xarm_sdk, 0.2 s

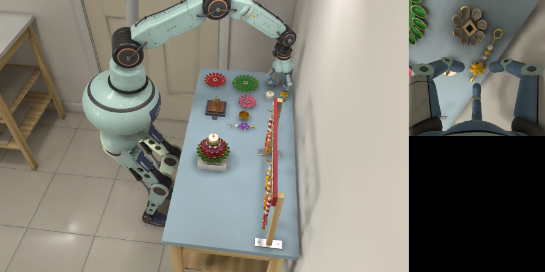R 591 227 47, 10 -2 -99, 99 -4 10, 49, tips 0 -33 133, 28 16 133, -28 16 133. Base. Camera 507 -1154 1145, -14 67 -73, 98 19 -1
arm.set_servo_cartesian([591.3, 227.4, 47.4, 174.1, 0.8, 87.8])
arm.set_gripper_position(292)
arm.move_thumb(0.0, -32.7, 133.2)
arm.move_index(27.9, 15.8, 133.0)
arm.move_middle(-28.1, 16.1, 132.8)
base.move(0.0, 0.0, 0.0)

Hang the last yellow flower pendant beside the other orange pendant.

arm.set_servo_cartesian([597.9, 223.4, 31.3, 173.5, 0.4, 88.1])
arm.set_gripper_position(289)
arm.move_thumb(0.0, -32.4, 132.8)
arm.move_index(27.3, 15.4, 132.6)
arm.move_middle(-27.9, 15.8, 132.8)
